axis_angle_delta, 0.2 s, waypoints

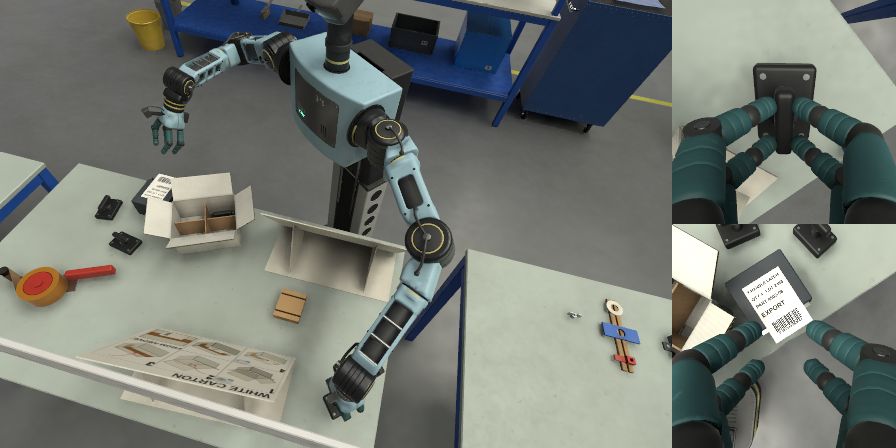R 466 -351 1016, 50 5 -87, 10 -99 0, 34, tips 19 -25 131, 19 25 131, -19 25 131, -19 -25 131. L 432 587 900, 0 0 -100, 16 99 0, 11, tips 19 14 130, 19 -13 130, -19 -13 130, -19 13 131. Base. Camera 588 641 1835, -40 -42 -81, -79 60 8

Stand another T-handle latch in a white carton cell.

right position: -0.1 0.0 0.0; rotation: 0.97 -0.26 0.00 0.1; gripper: 3.4; index: 0.0 0.1 0.0; middle: 0.0 0.0 0.0; ring: 0.0 0.0 0.0
left position: 0.1 -2.9 7.4; rotation: -0.04 0.04 -1.00 1.0; gripper: 0.0; thumb: 0.0 -1.1 -0.4; index: 0.0 1.7 -0.7; middle: 0.0 1.7 -0.8; ring: 0.0 -1.7 -0.8
base: 0.0 0.0 0.0
